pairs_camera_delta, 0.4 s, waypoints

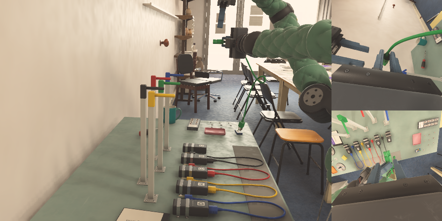R 214 -337 1236, -11 96 26, 14 -25 96, 36. L 237 -273 1250, -33 -24 91, -2 97 25, 17. Camera 525, 2 -97 -25

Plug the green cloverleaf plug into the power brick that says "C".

R: position x=+3 y=+59 z=+19 rotation rx=-1.0 ry=+0.8 rz=-7.7 | L: position x=+0 y=+0 z=+0 rotation rx=+0.0 ry=+0.0 rz=-0.1 grip=-17
